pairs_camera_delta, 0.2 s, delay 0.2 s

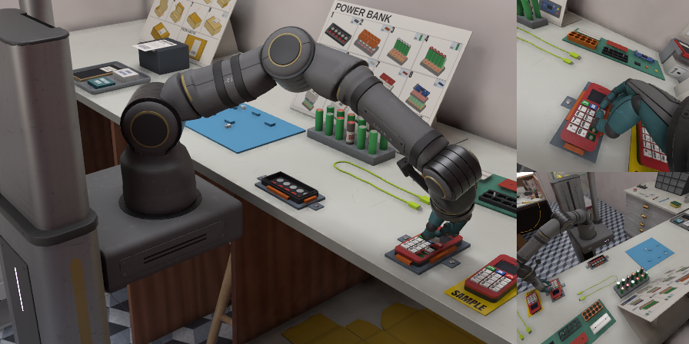R 295 112 1157, -33 70 63, 83 -11 55, 0, tips 15 30 90, 15 48 92, 6 36 58. Base. Camera 640, 0 -90 -44

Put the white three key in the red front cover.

position x=-1 y=+3 z=+2 thumb thumb_x=+0 thumb_y=+2 thumb_z=-2 index index_x=+0 index_y=-2 index_z=-1 middle middle_x=+0 middle_y=+0 middle_z=+0 | base forward=+0 left=+0 turn_left=+0.0
